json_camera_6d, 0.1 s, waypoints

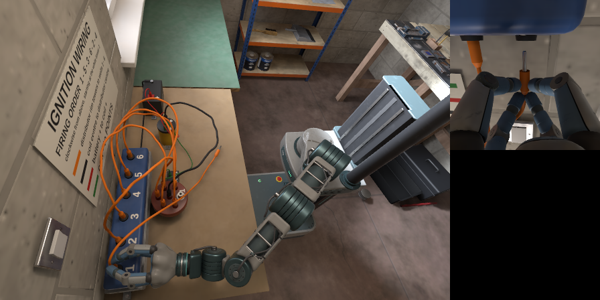R -290 307 600, -99 -4 -12, 11 20 -97, 15, tips 0 -21 157, 20 0 157, 0 13 159, -14 0 159. Base. Camera 1715, 14 -54 -83
{"arm": {"position": [-0.290, 0.307, 0.600], "rotation": [-0.068, 0.978, 0.198, 0.110, 0.205, -0.973], "gripper": 0.015, "thumb": [0.000, -0.021, 0.157], "index": [0.020, 0.000, 0.157], "middle": [0.000, 0.013, 0.159], "ring": [-0.014, 0.000, 0.159]}, "base": [0.000, 0.000, 0.000]}

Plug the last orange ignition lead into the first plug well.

{"arm": {"position": [-0.293, 0.309, 0.601], "rotation": [-0.070, 0.977, 0.201, 0.119, 0.209, -0.971], "gripper": 0.000, "thumb": [0.000, -0.018, 0.155], "index": [0.013, 0.000, 0.154], "middle": [0.000, 0.002, 0.154], "ring": [-0.003, 0.000, 0.154]}, "base": [0.000, 0.000, 0.000]}
